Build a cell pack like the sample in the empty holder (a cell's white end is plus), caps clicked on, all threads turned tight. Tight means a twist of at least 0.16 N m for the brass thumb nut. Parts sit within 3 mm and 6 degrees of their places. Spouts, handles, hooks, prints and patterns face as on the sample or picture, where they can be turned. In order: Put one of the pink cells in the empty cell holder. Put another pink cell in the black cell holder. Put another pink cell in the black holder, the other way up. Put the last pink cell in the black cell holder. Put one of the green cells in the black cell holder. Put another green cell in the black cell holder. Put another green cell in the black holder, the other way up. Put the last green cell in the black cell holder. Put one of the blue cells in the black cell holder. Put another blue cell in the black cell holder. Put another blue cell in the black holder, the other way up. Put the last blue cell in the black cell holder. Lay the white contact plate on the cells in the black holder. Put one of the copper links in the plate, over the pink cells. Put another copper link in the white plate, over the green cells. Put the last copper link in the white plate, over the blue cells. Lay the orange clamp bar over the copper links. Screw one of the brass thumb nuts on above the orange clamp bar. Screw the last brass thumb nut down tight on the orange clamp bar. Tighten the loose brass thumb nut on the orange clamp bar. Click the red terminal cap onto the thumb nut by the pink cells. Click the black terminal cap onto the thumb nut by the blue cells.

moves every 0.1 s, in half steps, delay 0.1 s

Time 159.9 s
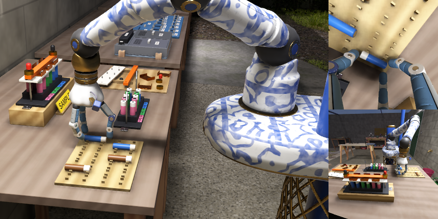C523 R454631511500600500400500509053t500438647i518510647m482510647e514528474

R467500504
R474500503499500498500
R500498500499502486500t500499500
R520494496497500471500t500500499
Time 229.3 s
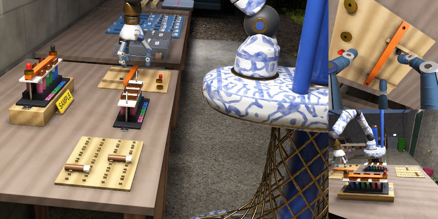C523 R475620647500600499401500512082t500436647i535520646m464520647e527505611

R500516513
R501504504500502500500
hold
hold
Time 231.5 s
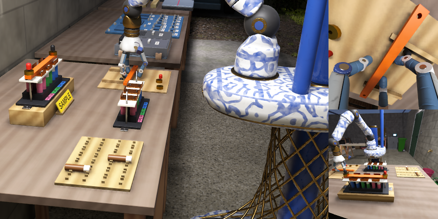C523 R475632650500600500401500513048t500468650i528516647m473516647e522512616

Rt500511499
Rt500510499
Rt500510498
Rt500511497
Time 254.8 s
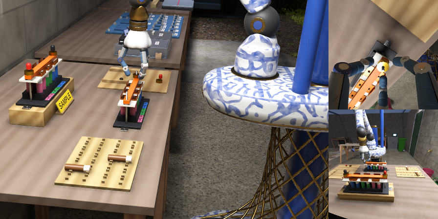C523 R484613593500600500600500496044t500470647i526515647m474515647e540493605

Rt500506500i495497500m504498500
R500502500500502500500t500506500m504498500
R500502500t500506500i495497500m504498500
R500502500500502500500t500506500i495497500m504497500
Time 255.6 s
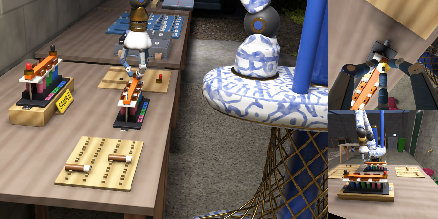C523 R484613593500600500596500473023t500481648i517510647m482510647e540493603

R501500502500608500500m505498500e498494466
R500500500501606502500t500506498i495497498m504498498
R500500500501606502500t500510496i489494495m508495495
R501500502500606500500t500514495i484492492m513492492
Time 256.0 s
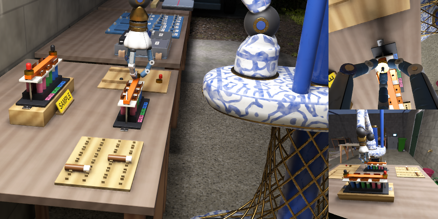C523 R484613593500600500557500418022t500480647i516509647m484510647e540492598

R501498502500606500500m513491492
R501498502500606500500i486491493
R500498500500604500500t500511495m514491492
R500498500500608500500
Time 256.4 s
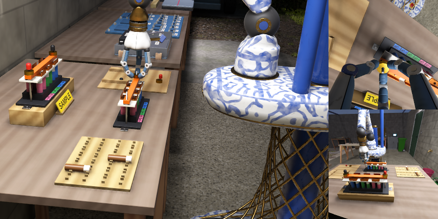C523 R484614593500600500472500404020t500482647i514510647m484509647e539492592

R501498502501606502500
R501498502501606502500
R501498502498606501500
R501498502498606501500
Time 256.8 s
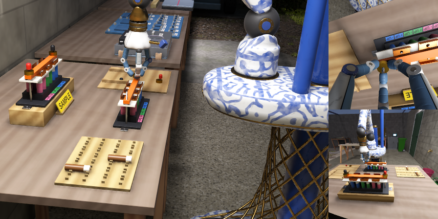C523 R484614593500600500417500445020t500482647i514510647m484510647e539492588

R501498502501606502500
R501498502501608502500
R501498502500604500500
R501498502498606501500
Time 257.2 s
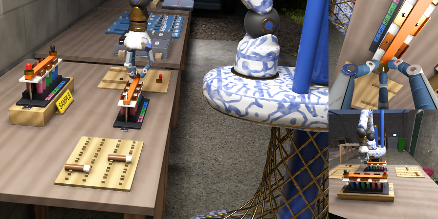C523 R483614593500600500405500530020t500482647i515509647m484510646e539493582

R501496502501606502500
R501496502501606502500
R500498500501604502500
R501496502500606503500e499508464
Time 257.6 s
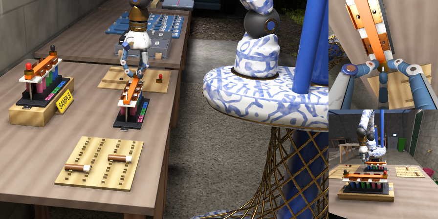C523 R483614593500600500446500584020t500482647i515509647m485509646e538493577

R500496500500606503500
R500496500500606500500
R500496500500606500500
R500496500500606503500
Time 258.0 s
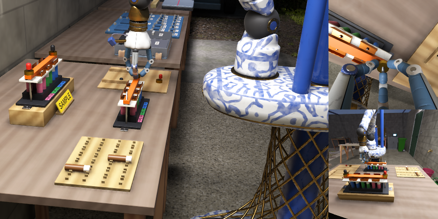C523 R484614593500600500522500598020t500482647i514509647m484509646e538495570

R500496500500606503500
R500496500501606502500
R500494500500604500500
R500494500500606503500
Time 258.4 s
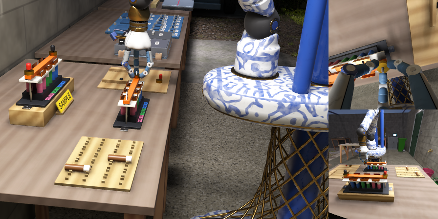C523 R484614593500600500585500553020t500482647i514509647m484509646e537498563

R500496500500606503500
R498494501500606503500
R498494501500598500500i486490492m514491492
R498494501500562500500
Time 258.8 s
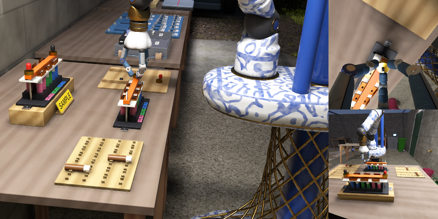C523 R484614593500600500595500468020t500482647i514509647m484509647e536504553

R498494501500522500500
hold
R501494502500500500500
hold
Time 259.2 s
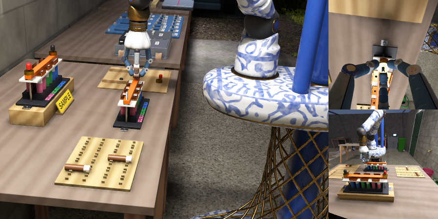C523 R484614593500600500587500451020t500482647i515509648m484509647e536505551

R500500500
hold
hold
hold
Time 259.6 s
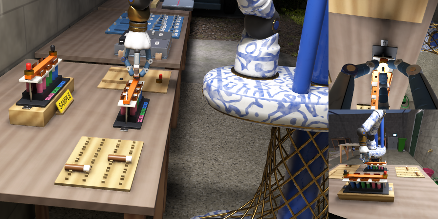C523 R484614593500600500587500451020t500482647i515509647m484509646e536505551

R500500500
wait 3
Rt500510496i487490492m513491493
R500496500t500505498i493495497m506495497
R500494503t500500499i500500501m500501500
R500494503t500499500i501501500m499501500
Rt500499500m499501500
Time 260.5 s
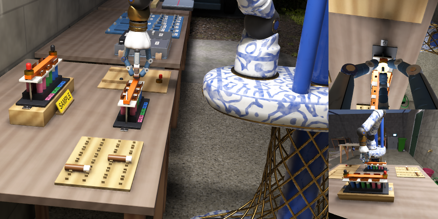C523 R484614593500600500587500451023t500481647i515510648m483510647e536505552

Rt500498500i502501499m499500499
R500498500t500497499i503501499m498501499
Rt500492499i509504499m493504499
Rt500487500i512506500m488506500
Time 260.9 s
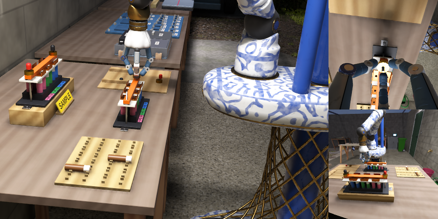C523 R484614593500600500587500451031t500476646i519512647m480512646e536505552

Rt500488501i512507500m489506501
Rt500492500m493504500
Rm497502500
hold
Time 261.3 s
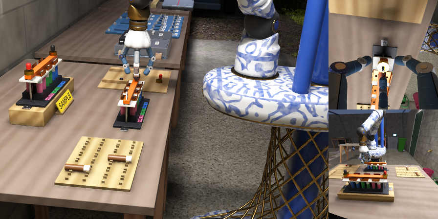C523 R484614593500600500587500451056t500464646i531518647m469518647e536505552

Ri501500500
hold
R500496500
R500494500
R501484502500498500500
R501468504500492500500
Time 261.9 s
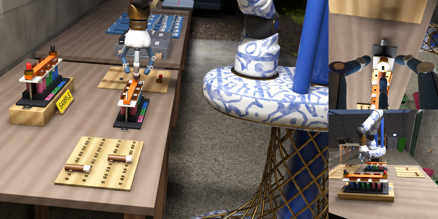C523 R484613593500600500587500451056t500464646i531518647m469518647e537504552

R504454512500474500500
R510448525500450500500
R517460543502428499500
R524480561500412497500
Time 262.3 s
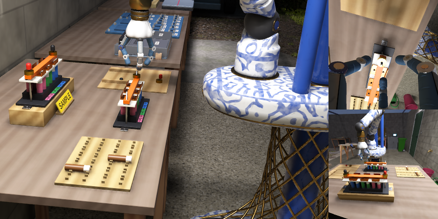C523 R485603597499600500597501476056t500464646i531518647m469518647e543497559

R525500569500404497500
R528516573500402497500
R528528570500404497500
R527534568502402499500
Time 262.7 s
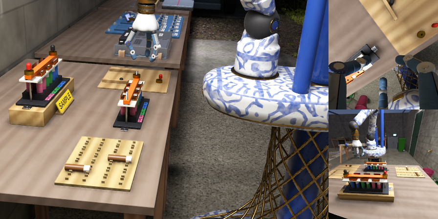C523 R491604612500600500589500545056t500464646i531518647m469518647e541492574

R527538568502402499500
R527540568502402499500
R527540568499402498500
R527540568499402498500
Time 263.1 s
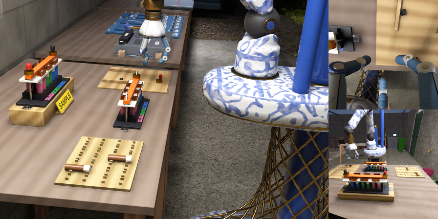C523 R496612627500600500536500593056t500464646i531518647m469518647e537493588

R526542564502404499500
R524544558502408499500e481518559
R519542546499418498500
R515536534499436498500
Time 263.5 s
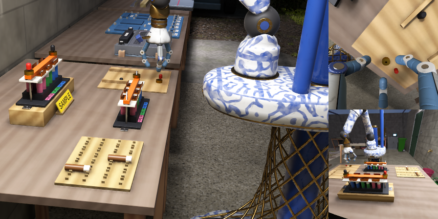C523 R501621639500600500475500597056t500464646i531518647m469518647e534496599

R508522522500460500500
R502508509
R500502500
hold
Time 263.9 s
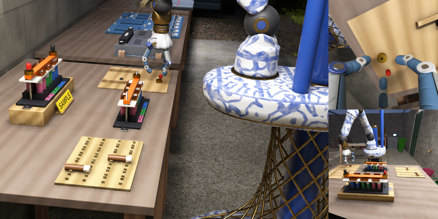C523 R503626644500600500446500584056t500464646i531518647m469518647e533498606

R500500500500500500500i499499500
R500508497t500504500i495497500m504498500
R502522493
R502530493t500504500i495497500m504498500
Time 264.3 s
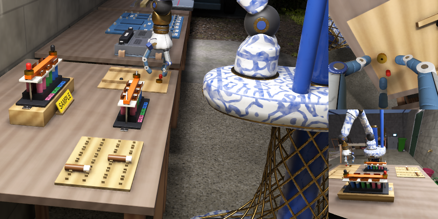C523 R503627643500600500446500584052t500466646i529516647m471517647e532499607

R502532496t500504500i495497500m504497500
R502524499t500504500i495497500m504497500
R501516502t500504500i495497499m504497500
R500508500t500504500i495497499m504498500
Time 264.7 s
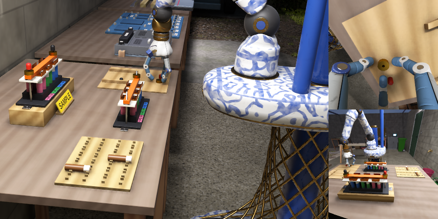C523 R503633643500600500446500584040t500471646i523513647m476514647e529502609

R500504500t500504500i495497500m504498500
R500502500t500504500m504498500
Rt500504500i496498500m504498500
Rt500504500i495498500m504498500
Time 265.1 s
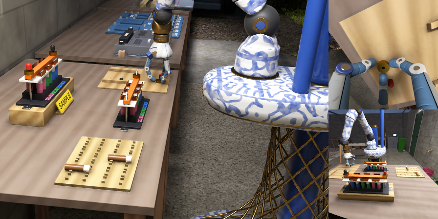C523 R503634643500600500446500584029t500476646i518510647m480511647e528502609

Rt500504500i495498500m504498500
Rt500504500i496497500m504498500
Rt500502501i500500499m500500499
Rt500504498i493496496m507496496
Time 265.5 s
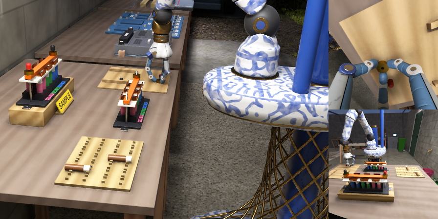C523 R503634643500600500446500584023t500480647i515508647m483510647e529502609

Rt500509495i486493492m513492493
Rt500512494i482490490m517490491
hold
Ri484491491
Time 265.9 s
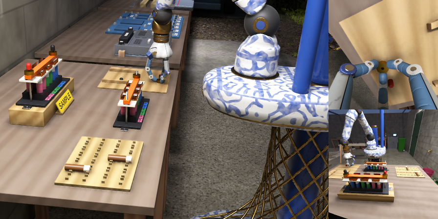C523 R503634643500600500446500584020t500481646i514508646m484509646e528502609

Ri484492491m516492492
hold
hold
R500486500
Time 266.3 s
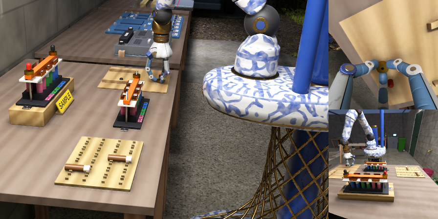C523 R503634643500600500446500584020t500481646i514507646m484509646e528502609

R499472498500496500500
R497458487500484500500
R495452475500468500500
R490450459500444500500
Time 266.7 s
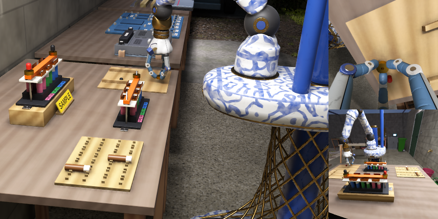C523 R502628641500600500439500579020t500481646i514507646m484509646e534497605

R486452444499424498500
R481454435499412498500
R481454433499408498500
R483454431500406500500
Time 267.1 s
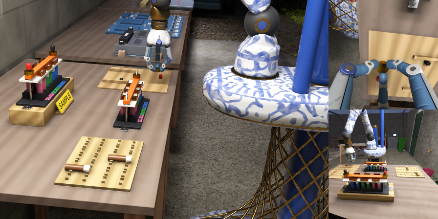C523 R500619631500600500409500542020t500481646i514507646m484509646e540492601

R484454433500408500500
R483454431499406498500
R481456433499408498500
R480462431499406498500
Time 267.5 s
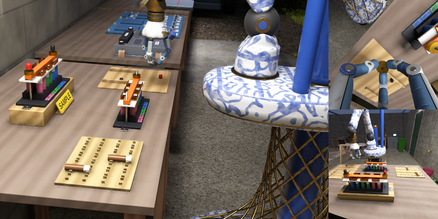C523 R496607614500600500407500465020t500481646i514507646m484509646e551486596

R482470427499406498500i483493491
R482482424499408498500
R481492423500408500500
R480498421500408500500
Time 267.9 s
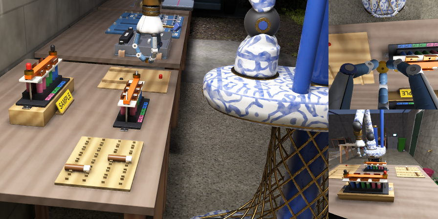C523 R493602601500600500445500417020t500481646i514508646m484509646e553485594

R479500420499408498500
R480500418499406498500
R481500420498408501500
R481500420498408501500
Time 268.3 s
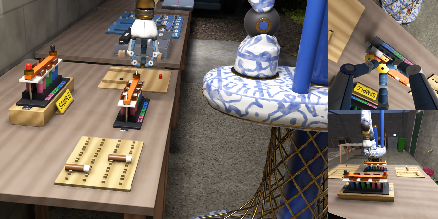C523 R488602581500600501519501402020t500481646i514508646m484509646e549487591

R480500418500406500500e473512483
R479500417499406498500e471514483
R482500417499406498500
R481502420498406501500
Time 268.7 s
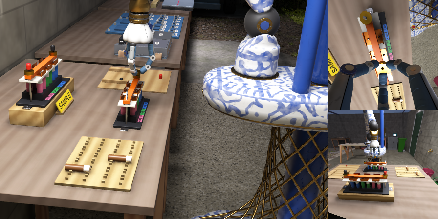C523 R484602566500600501572500431020t500481646i514508646m484509646e544489588

R481502423498410501500
R483508429500416500500
R486514442500430500500
R490516462498452501500
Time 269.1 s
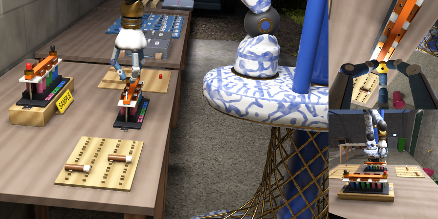C523 R480603548500600501600500498020t500481646i514508646m484509646e534495585

R495516481498474501500
R499510493498490501500
hold
hold
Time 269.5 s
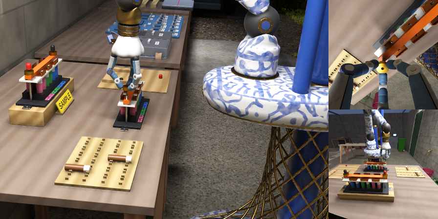C523 R479606543500600500599500516020t500481646i514508646m484509646e532497585

hold
hold
R498502504
R498506507
R499506506
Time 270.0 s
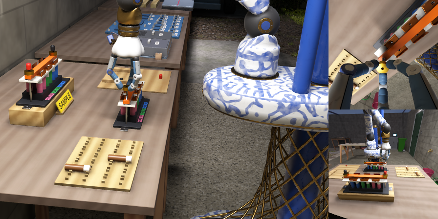C523 R479606544500600500599500516020t500481646i514508646m484509646e531497585

R503506500
R503506497t500512494i484494492
R502504496
R500504497
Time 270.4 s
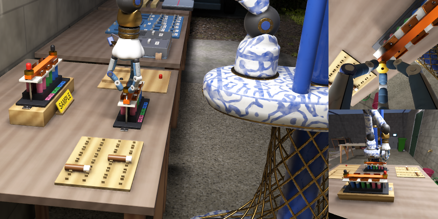C523 R479608544500600500599500516020t500481646i514508646m484509646e531498585

R500504500
Rt500511495i483492491
hold
hold
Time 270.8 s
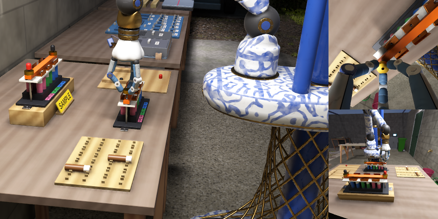C523 R479608544500600500599500516020t500482645i513509646m483509646e531498585

R500508500t500510495i484493492m516492492
R500516500i485493492m515493492
R500518500t500510496m515493493
R501514502t500509496m514493493
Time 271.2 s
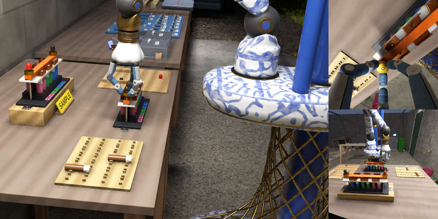C523 R479611544500600500599500516020t500482645i514509646m484510646e529499584

R501510502i485494493
R500506500500506500500
R502502499500544500500
R502500499500586500500
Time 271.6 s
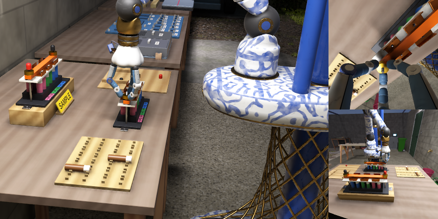C523 R479613544500600500600500502020t500481646i514508647m484510646e529499583

R502500499500604500500
R500500500500608500500
R499500498500608500500
R499500498498608501500
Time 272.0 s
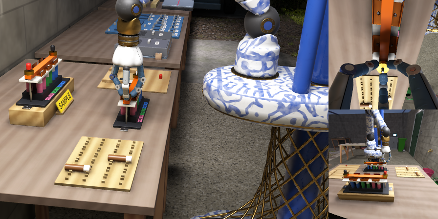C523 R479613544500600500579500438020t500481645i514508647m484510646e531498579

R499500498500608503500e516496466
R500500500501608502500
R498500501500608500500
R498500501498608501500
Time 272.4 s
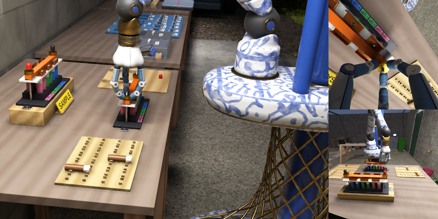C523 R479613544500600500510500401020t500481645i514508647m484510646e534498572

R498500501500608500500
R498500501500606500500
R498500501501608502500
R498500501500608503500
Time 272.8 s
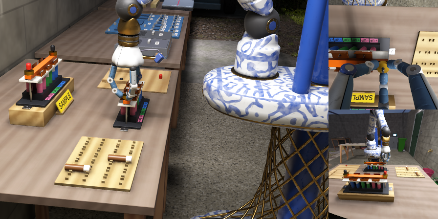C523 R479613543500600500436500424020t500482645i514509647m484510646e536498567

R497500503498608501500
R498500504500608500500
R500500503500608500500
R500500503501608502500e515506465
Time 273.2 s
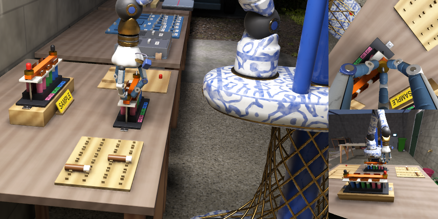C523 R479613543500600500400500494020t500481645i514508647m484510646e538498562

R500498503501606502500
R500498503498606501500t500509496i484495492m512493494
R500500503498608501500
R500500503500608500500
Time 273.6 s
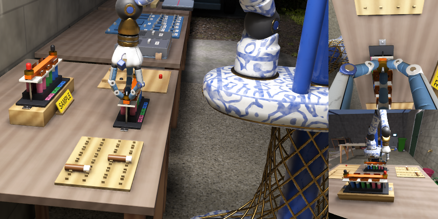C523 R479613543500600499434501575020t500481646i514508647m484510646e542500554

R500498503501608502500
R500498503500608503500
R501498502498606501500
R501498502498606501500
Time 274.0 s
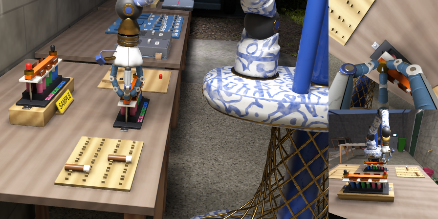C523 R479613543500600500508500600020t500481646i514508647m484510646e544502548

R501498502498608501500e515518462
R501498502500608503500
R500498500501608502500
R500498500500608500500
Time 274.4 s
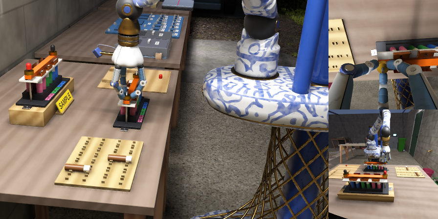C523 R479614544500600500578500563020t500481646i514509647m483510646e547506540

R500498500498606501500
R500498500498600501500
R500498500498562501500
hold
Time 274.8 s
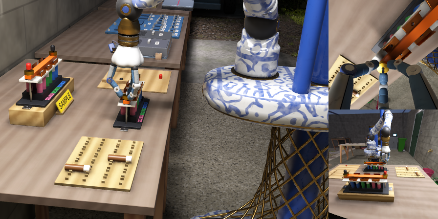C523 R479614544500600500600500502020t500482645i514509647m484510646e549510534

R499498498501504502500
hold
hold
R500500500500500500500
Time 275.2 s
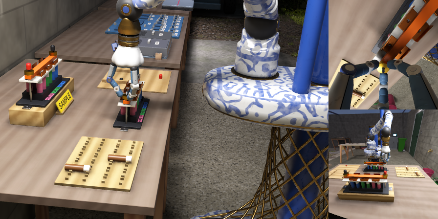C523 R479614544500600500600500499020t500482645i514509647m484511646e549510534

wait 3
R499498498t500506497i487494493m512493494
Rt500503499i494497498m505497498
Rt500499500i500501500m499500500
R499498498500498500500t500499500i501501500m499501500
